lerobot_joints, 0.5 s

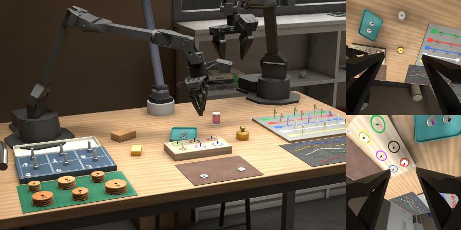R joints 52 26 75 -1 68 0, 385 -63 119, 14 15 -98, -78 62 -1, 45. L joints 57 21 56 -2 103 53, 316 93 249, 2 2 -100, 5 100 3, 66. Camera 1783 -941 611, -84 46 -29, 49 87 -1
{"right_j1.pos": 51.6, "right_j2.pos": 25.6, "right_j3.pos": 74.8, "right_j4.pos": -0.7, "right_j5.pos": 67.7, "right_j6.pos": 0.3, "right_grip.pos": 69, "left_j1.pos": 56.6, "left_j2.pos": 21.3, "left_j3.pos": 55.9, "left_j4.pos": -1.9, "left_j5.pos": 103.3, "left_j6.pos": 53.4, "left_grip.pos": 100}

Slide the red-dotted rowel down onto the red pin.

{"right_j1.pos": 51.4, "right_j2.pos": 18.7, "right_j3.pos": 76.1, "right_j4.pos": -0.3, "right_j5.pos": 78.8, "right_j6.pos": 0.0, "right_grip.pos": 69, "left_j1.pos": 56.6, "left_j2.pos": 21.3, "left_j3.pos": 55.9, "left_j4.pos": -1.9, "left_j5.pos": 103.3, "left_j6.pos": 53.4, "left_grip.pos": 100}
